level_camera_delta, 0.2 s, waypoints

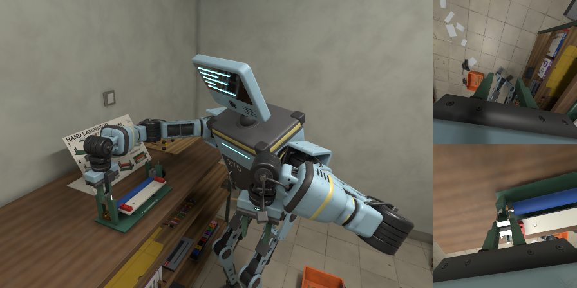R -390 580 771, -2 100 1, 40 0 92, 23. L 134 498 516, 0 100 0, -93 0 38, 48. Base. Camera 719, 2 41 91, 100 -5 0

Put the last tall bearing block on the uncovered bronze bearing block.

R500524500500500500477 L500500500500500500501 B499500500
